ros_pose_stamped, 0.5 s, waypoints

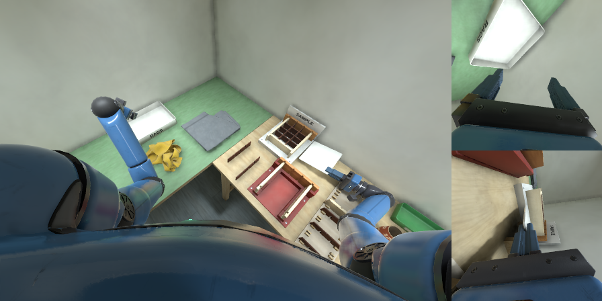R 504 -447 55, 56 80 -21, 12 17 98, 4. L 530 589 261, 57 48 -67, -5 83 55, 94. Base. Camera 97 13 771, 51 10 -85, 19 -98 0
right_pose: {position: {x: 0.5045, y: -0.4468, z: 0.0551}, orientation: {x: 0.231, y: 0.742, z: 0.600, w: 0.189}}
right_gripper: {position: 0.0043}
left_pose: {position: {x: 0.5300, y: 0.5887, z: 0.2613}, orientation: {x: 0.065, y: 0.911, z: 0.282, w: 0.294}}
left_gripper: {position: 0.0940}
base: {forward: 0.0000, left: 0.0000, turn_left: 0.000}

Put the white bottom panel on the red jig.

right_pose: {position: {x: 0.5007, y: -0.4343, z: 0.1577}, orientation: {x: 0.227, y: 0.743, z: 0.601, w: 0.188}}
right_gripper: {position: 0.0003}
left_pose: {position: {x: 0.5298, y: 0.5887, z: 0.2615}, orientation: {x: 0.065, y: 0.911, z: 0.282, w: 0.294}}
base: {forward: 0.0000, left: 0.0001, turn_left: 0.000}
